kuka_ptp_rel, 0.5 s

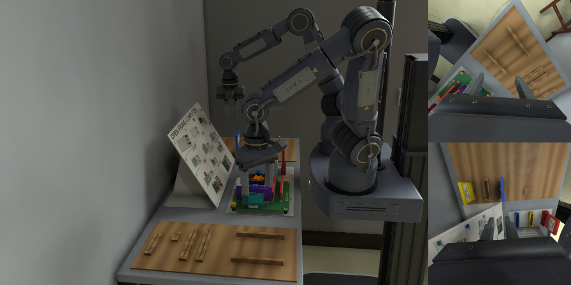R joints -28 30 -40 90 -1 63 -97, 486 -265 202, 0 0 -100, -100 1 0, 23. L joints 25 4 10 119 -25 55 -50, 335 332 175, 0 0 -100, 75 67 0, 70. Torso joints 499. Base. Camera 257 1326 679, 18 -92 -35, -98 -17 -5

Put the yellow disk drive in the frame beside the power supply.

R: PTP_REL {A1 14.09, A2 14.04, A3 3.93, A4 -25.06, A5 6.07, A6 8.99, A7 -6.66}
L: PTP_REL {A1 0.00, A2 -0.18, A3 0.01, A4 0.03, A5 0.08, A6 0.10, A7 -0.08}
